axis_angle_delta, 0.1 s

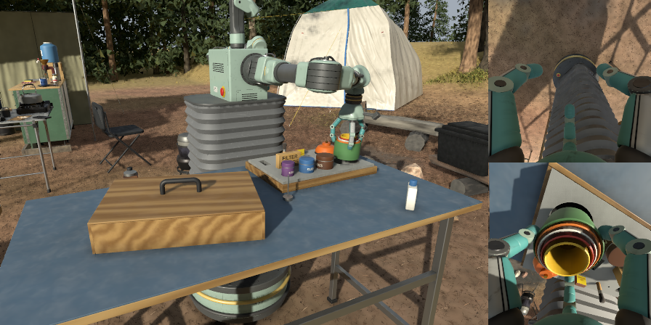R 300 -424 117, 0 7 -100, -100 1 0, 90, tips 0 -54 147, 45 26 147, -46 27 147. L 302 385 241, 0 0 -100, 96 -28 0, 85, tips 0 51 147, 44 -26 146, -44 -25 147. Base. Camera -547 -1443 462, 36 88 -32, 92 -38 -2

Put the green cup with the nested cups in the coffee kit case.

right position: 0.0 0.0 -1.6; rotation: 0.02 0.01 -1.00 0.5; gripper: 7.5; thumb: 0.0 2.3 -0.3; index: -3.0 -1.6 -0.7; middle: 3.1 -1.7 -0.7
left position: 0.0 0.0 0.0; gripper: 8.6; thumb: 0.0 0.0 0.0; index: 0.0 0.0 0.0; middle: 0.0 0.0 0.0
base: 0.0 0.0 0.0
